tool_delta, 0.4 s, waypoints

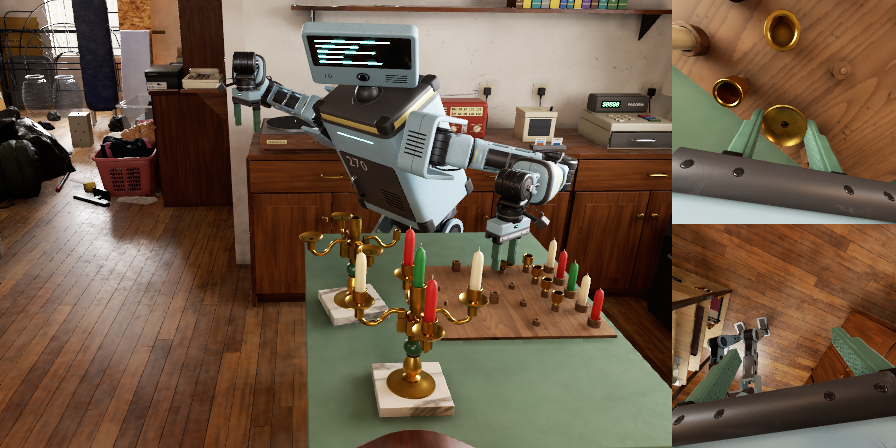R -296 468 2027, 0 100 0, -63 0 78, 110. L 435 664 1382, 0 100 0, -82 0 -58, 48. Base. Camera 702, 0 38 93, 100 -1 0

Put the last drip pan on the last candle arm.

R500500500 L480630406497500537491 B500500500
